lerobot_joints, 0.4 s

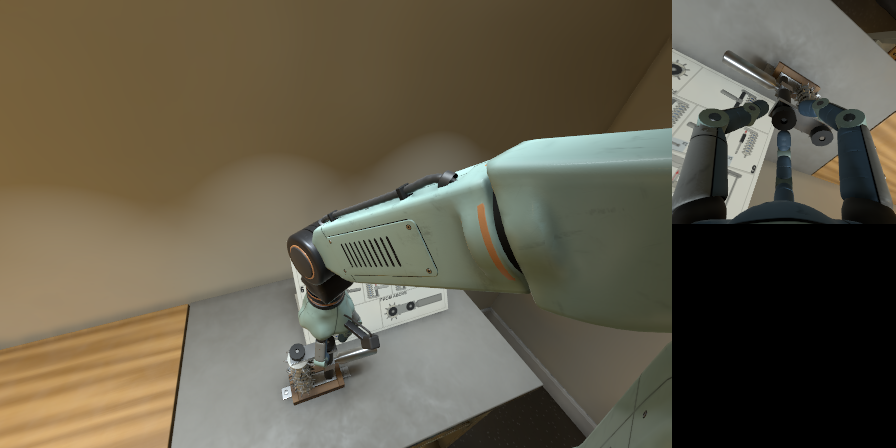R joints -23 -5 128 -4 50 -65, 290 125 1045, 0 0 -100, -2 100 0, 40, tips 0 -28 146, 24 14 146, -24 14 146. Torso joints 273. Base. Camera 54 184 1534, 74 -24 -63, -30 -95 0
{"j1.pos": -23.4, "j2.pos": -5.1, "j3.pos": 128.0, "j4.pos": -4.1, "j5.pos": 49.9, "j6.pos": -65.1, "grip.pos": 28, "thumb_x.pos": 0.0, "thumb_y.pos": -28.5, "thumb_z.pos": 146.4, "index_x.pos": 24.0, "index_y.pos": 13.7, "index_z.pos": 146.1, "middle_x.pos": -24.1, "middle_y.pos": 13.9, "middle_z.pos": 146.0, "t1.pos": 273.3, "forward.pos": 0.0, "left.pos": 0.0, "turn_left.pos": 0.0}

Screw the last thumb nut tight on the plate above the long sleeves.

{"j1.pos": -23.4, "j2.pos": -5.1, "j3.pos": 128.0, "j4.pos": -4.3, "j5.pos": 49.9, "j6.pos": -115.8, "grip.pos": 28, "thumb_x.pos": 0.0, "thumb_y.pos": -28.3, "thumb_z.pos": 146.4, "index_x.pos": 24.0, "index_y.pos": 13.8, "index_z.pos": 146.1, "middle_x.pos": -24.2, "middle_y.pos": 14.0, "middle_z.pos": 145.9, "t1.pos": 273.3, "forward.pos": 0.1, "left.pos": 0.0, "turn_left.pos": 0.0}
